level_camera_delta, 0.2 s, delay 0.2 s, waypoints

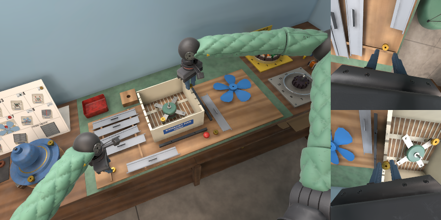R 38 710 643, 1 100 0, -78 1 -63, 23. L -337 797 297, 0 100 1, 34 0 -94, 37. Base. Camera 879, -9 81 58, 99 11 0

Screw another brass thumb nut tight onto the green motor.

R420510510501456501491 L500500500500501500500
